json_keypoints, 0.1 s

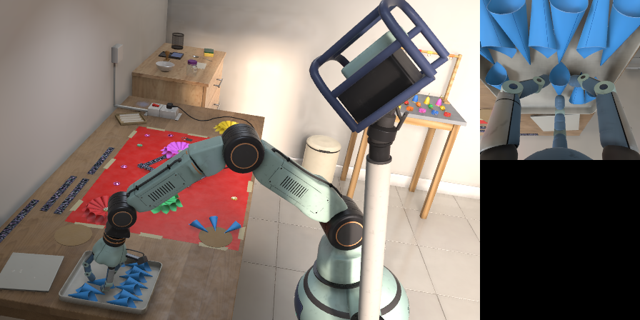R 602 143 773, 21 0 -98, 47 87 11, 35, tips 0 -26 147, 20 12 146, -24 13 147. Base. Camera 218 1137 1722, 4 -89 -45, -99 -11 13
{"arm": {"points": [576.2, 142.9, 890.7, 588.9, 119.4, 770.5, 614.8, 167.3, 776.4], "thumb": [0.0, -25.6, 146.7], "index": [20.3, 11.6, 146.0], "middle": [-23.6, 13.3, 146.7]}, "base": [0.0, 0.0, 0.000]}

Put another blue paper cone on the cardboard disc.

{"arm": {"points": [576.1, 142.9, 890.7, 589.8, 121.0, 770.7, 614.0, 165.7, 776.2], "thumb": [0.0, -23.9, 146.6], "index": [17.7, 10.1, 145.3], "middle": [-23.0, 14.1, 146.7]}}
